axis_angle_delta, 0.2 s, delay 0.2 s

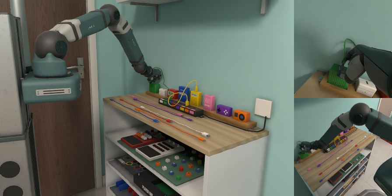R 644 498 90, 19 58 -79, 93 16 34, 2, tips 17 34 106, 18 57 108, 6 45 63. Base. Camera 89 -1000 376, 31 92 -24, 95 -32 1

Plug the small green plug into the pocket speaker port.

position: 0.1 -0.2 -0.1; rotation: -0.53 0.54 -0.66 0.1; gripper: 0.0; thumb: 0.3 2.2 -1.4; index: 0.5 -2.1 -1.6; middle: 0.0 0.0 0.0
base: 0.0 0.0 0.0
